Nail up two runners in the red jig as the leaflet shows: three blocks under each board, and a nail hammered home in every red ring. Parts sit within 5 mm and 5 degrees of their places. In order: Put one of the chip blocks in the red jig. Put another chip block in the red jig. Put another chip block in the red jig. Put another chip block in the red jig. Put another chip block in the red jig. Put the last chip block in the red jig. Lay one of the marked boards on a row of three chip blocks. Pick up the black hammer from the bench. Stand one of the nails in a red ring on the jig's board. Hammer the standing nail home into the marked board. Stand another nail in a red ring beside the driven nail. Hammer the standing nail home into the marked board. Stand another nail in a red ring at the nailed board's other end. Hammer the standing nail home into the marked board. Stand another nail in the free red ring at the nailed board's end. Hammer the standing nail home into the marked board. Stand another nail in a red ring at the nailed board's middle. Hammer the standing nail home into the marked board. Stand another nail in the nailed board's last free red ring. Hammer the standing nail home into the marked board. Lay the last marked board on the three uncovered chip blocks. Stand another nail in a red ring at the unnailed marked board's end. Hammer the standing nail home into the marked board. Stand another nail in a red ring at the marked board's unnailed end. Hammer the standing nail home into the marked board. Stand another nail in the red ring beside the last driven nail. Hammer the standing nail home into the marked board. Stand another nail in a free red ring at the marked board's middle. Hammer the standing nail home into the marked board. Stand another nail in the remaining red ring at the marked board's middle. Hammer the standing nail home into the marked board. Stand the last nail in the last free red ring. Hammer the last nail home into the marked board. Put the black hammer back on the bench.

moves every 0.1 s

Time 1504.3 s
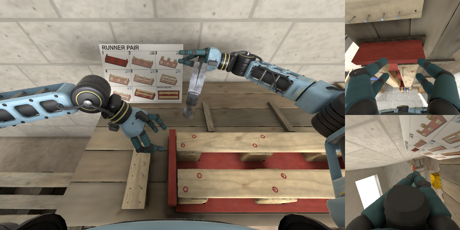C551 R512548375402495522489595470000t519520629i519529641m481516641r481487640e598553293 L487590300557582496507500600060t519538631i519462631m481462631r481538631e385546273 E500550

R502486497491500500500i500457490m500497499r500503499e500490500 Le500500501
R485616489534504489500i500455489m500498500e499560498
R476689484560506483500i500451487m500497499e487603495
R482644485547506486500i500448486r500502500e485581495
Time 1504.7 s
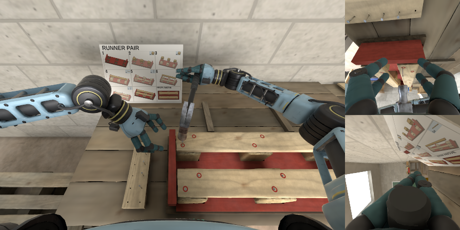C551 R508583373403497523498600505000t519522628i519532641m481514640r481489639e597562293 L487590301557582496507500600060t519538631i519462631m481462631r481538631e385546273 E500550

R498513494504502498500i500446485r500501500e501508499
R515385506462497509500i500444483e514434504
R525314513439494516500i500442481e508396506
R519355509449495513500i500441480m500494500e498421504
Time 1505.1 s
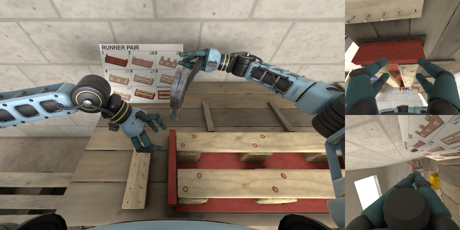C551 R512549375403496522490595470000t519521628i519530641m481519640r481490639e598553293 L487590301557582496507500600060t519538631i519462631m481462631r481538631e385546273 E500550

R502484497490499501500i500440478m500491499e499490501 Le500500501
R485614488533503490500e498561499
R476687483559506484500m500493499e487604495
R482643485547505487500i500440478m500497500e484581494
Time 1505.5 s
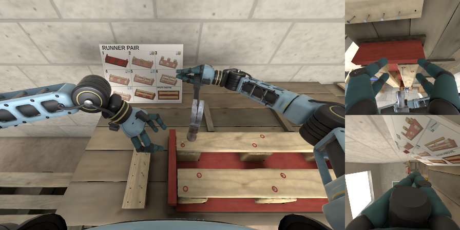C551 R509574373403497523496600495000t519521628i519530641m481511640r481490640e597562293 L487590301557582496507500600060t519538631i519462631m481462631r481538631e385547273 E500550

R498512495504502498500m500499500e501508498
R513384507462498509500i500441480e514434505
R524313514439496515500i500440478m500501500e510397506
R518354510449497513500i500445481m500495499e501419502
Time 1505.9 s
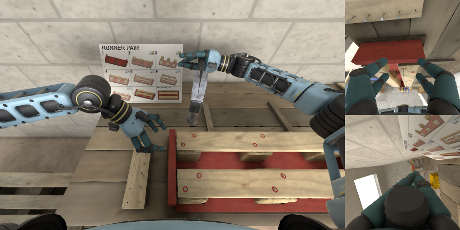C551 R512550375402496521490595471000t519520629i519529641m481521641r481490639e598554293 L487590301557582496507500600060t519538631i519462631m481462631r481538631e385547273 E500550

R501482498489501501500i500452486m500492499e502487499 Le500501501
R485612488533504490500i500449485m500491499e499559498
R476686484559507483500i500446483m500492498e487603495
R482643485547506487500i500443482m500496499e485581493
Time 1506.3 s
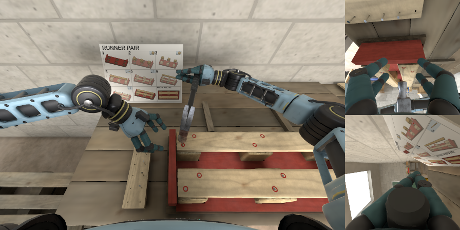C551 R508583372403497524499600506000t519521628i519531641m481514640r481490639e597562293 L487590301557582496507500600060t519538631i519462631m481462631r481538631e385547273 E500550

R499512494503502498500i500442480m500497499e501509499
R514385505462497509500i500440479m500498500e515435503
R524313513439494516500i500439478e509398506
R518355508450495513500i500450486m500496500e499419504
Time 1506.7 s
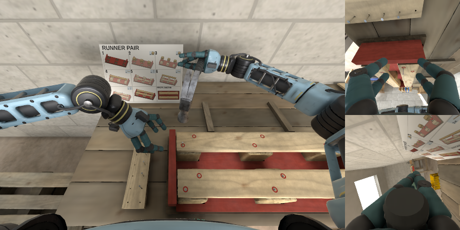C551 R512550375403496522489595470000t519520629i519529641m481520641r481490640e599554293 L487590301557582496507500600060t519538631i519462631m481462631r481538631e385547273 E500550

R502484497491499501500i500459491m500491499e500488501 Le500501501
R485613488534504489500i500457490m500489498e498561499
R477686484560506483500i500451487m500493499e485604497
R482642485547505487500i500448486m500497499e483581495
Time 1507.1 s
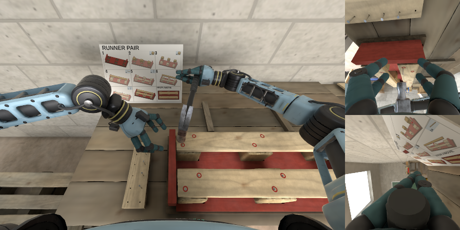C551 R508584372403498524499600506000t519522628i519531641m481513640r481490640e597562293 L487590301557582496507500600060t519538631i519462631m481462631r481538631e385547273 E500550

R498512495504502499500i500446485m500499500e501507498
R514385506462497509500i500444483e515435503
R525313513439495515500i500442481m500498499e511396505
R519354508449495513500i500442480m500490499e500420504
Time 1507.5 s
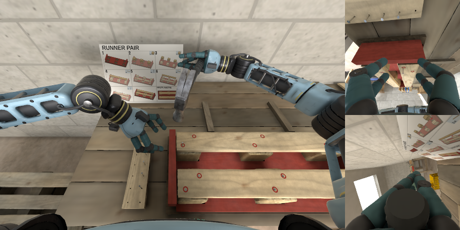C551 R512551375403497522490595471000t519521628i519530641m481519641r481490640e599554293 L487590301557582496507500600060t519538631i519462631m481462631r481538631e385547273 E500550

R502483497490499501500i500440478m500487498e500488501 Le500501501
R484613488533503490500e497560499
R476687484559506484500m500494499e484604497
R483643485547505487500i500440478m500499500e483581495
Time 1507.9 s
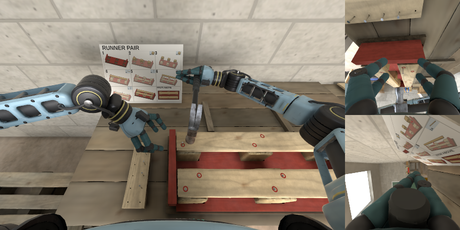C551 R508584372403498523499600506000t519520629i519529641m481512640r481490640e597562293 L487590301557582496507500600060t519538631i519462631m481462631r481538631e385548273 E500550

R499513495504502498500m500501500e501508498
R510422504473499505500e514453502
R512431506472499503500m500501500e510456505
R507481505484500499500e500479505
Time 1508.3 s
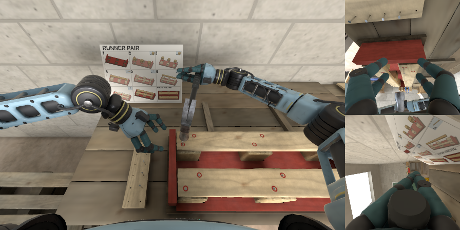C551 R510572373403499523497600491000t519521629i519529641m481516641r481490640e599561293 L488590301557582496507499600060t519538631i519462631m481462631r481538631e386548274 E500550

R503510504492500497500m500493499e496496504
Rm500493499e497500502
Re498498502
Rm500488498
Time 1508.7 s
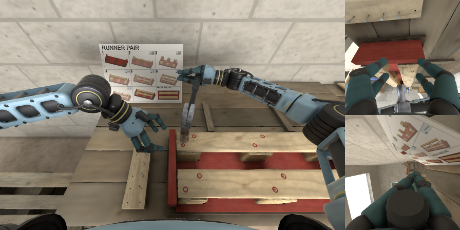C551 R510575373403501523499600491000t519520629i519529641m481519641r481490640e598561293 L487590301557582496507500600060t519538631i519462631m481462631r481538631e385548273 E500550

Rm500487497
R500491499495500501500m500487497
R500476501494500503500m500488497e500491501
R504436505483499508500m500489497e500471503
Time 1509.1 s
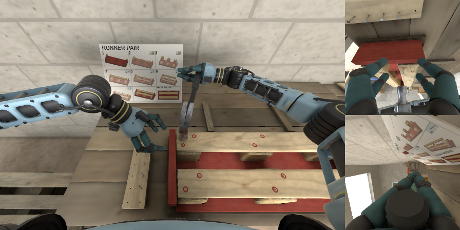C551 R510571374403499523497599490000t519520629i519529641m481512639r481490640e598560292 L487590301557582496507500600060t519538631i519462631m481462631r481538631e385548273 E500550

R513377510461497513500e495437505
R513389507462497511500m500490498e494441505
R500494497493500500500m500489498e499494501 Le501499501
R484616487532504489500i500442480m500495500e497562500
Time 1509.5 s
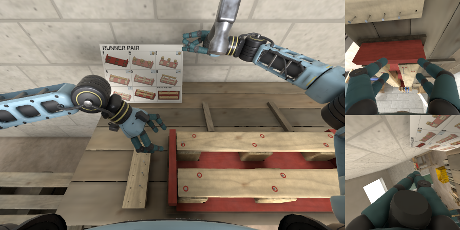C551 R513549376402497522490595469000t519521628i519529641m481504638r481490640e598545294 L488590301557582496507499600060t519538631i519462631m481462631r481538631e386547274 E500550

R476689484558506483500i500440478m500495499e484604496
R482645486546506487500m500503501e483582494
R498514495503502498500m500504501e501507499
R514386506462497509500i500442480e515435504
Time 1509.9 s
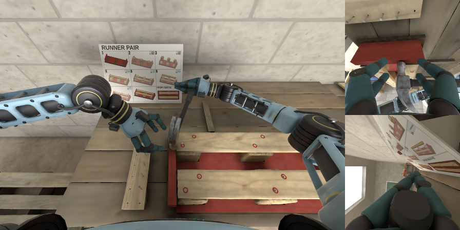C551 R508583373403497525498600505000t519520629i519529641m481510640r481490640e595570291 L487590300557582496507500600060t519538631i519462631m481462631r481538631e385547272 E500550

R524313512439494516500i500440478e510396506
R519355508449495513500m500495499e500420503
R502485497490500501500m500493499e500489500 Le501500501
R485615489533504489500m500492499e497560500
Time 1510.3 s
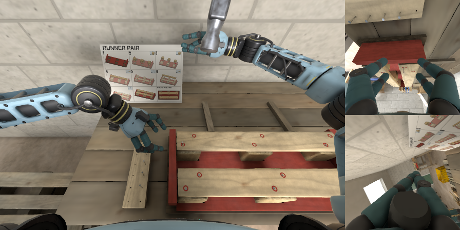C551 R513550376403497522490594468000t519520629i519529641m481514640r481490640e598545294 L488590301557582496507499600060t519538631i519462631m481462631r481538631e386547274 E500550

R476688484560506483500m500494499e484604497
R483643485547505487500m500497499e482581495
R498513495504502498500m500500499e500509499
R513384506462498509500m500499500e517435502
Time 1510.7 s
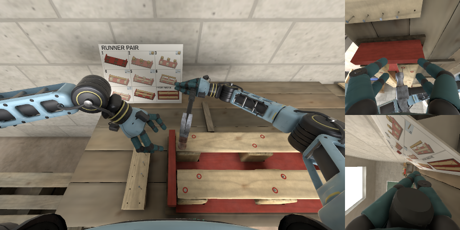C551 R508584372403497524498600503000t519521628i519529641m481511639r481488640e594570292 L487590300557582496507500600060t519538631i519462631m481462631r481538631e385546272 E500550

R523313512441496515500e512399505
R518355508453496512500m500500501e501423503
R503483498491500501500i500458490e500488501 Le501498501
R486613488534503490500i500456489m500493499e497560499 Le500503501
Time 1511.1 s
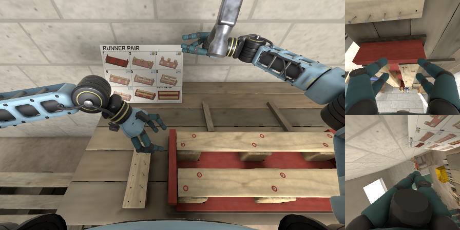C551 R513550376402497522490594468000t519521628i519531641m481514640r481490640e598546294 L488590301557582496507499600060t519538631i519462631m481462631r481538631e386546274 E500550

R477688484559506483500i500453488m500494499e484603497
R482643485547505487500i500449486m500497499e482581494
R498512495504502498500i500447485m500499500e501507498
R514384506462498509500i500445483m500497499e516434504
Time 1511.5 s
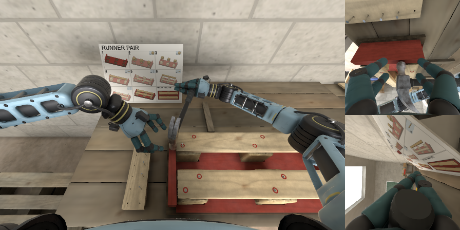C551 R507590372403497525500599511000t519522628i519531641m481512640r481489640e595571291 L487590300557582496507500600060t519538631i519462631m481462631r481538631e385547272 E500550

R524313513439495516500i500443482m500499500e511396506
R518355508450495513500m500494499e500422504
R502483497490499501500i500441479m500491499e500489501 Le500499501
R485613488534503489500i500441480m500491499e497561499
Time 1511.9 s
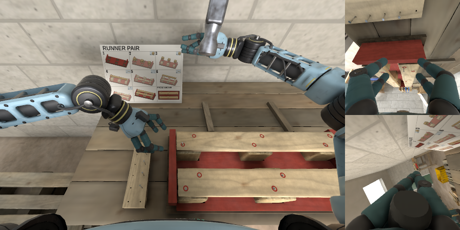C551 R512551376402498522491594468000t519521628i519530641m481514640r481490640e598546294 L488590301557582496507499600060t519538631i519462631m481462631r481538631e386547274 E500550

R477687484560506484500i500440478m500493499e483604497
R483643485547505487500i500441479m500497499e482581495
R498512495504502499500i500440478m500501500e501506498
R513384506462498509500i500441479m500499500e517433503
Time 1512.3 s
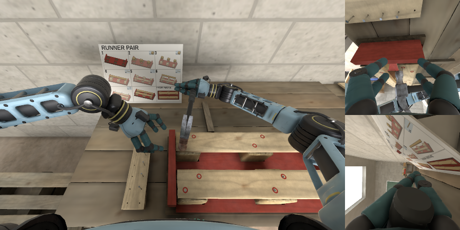C551 R508584372403497524498600504000t519521628i519530641m481511640r481488640e594570292 L487590300557582496507500600060t519538631i519462631m481462631r481538631e385547273 E500550

R523312513440496515500e512397505
R518355508452496512500m500496499e502421502
R503482497491500501500i500459491m500490499e500489500 Le501499501
R485613488534503490500i500457490m500493499e497561498
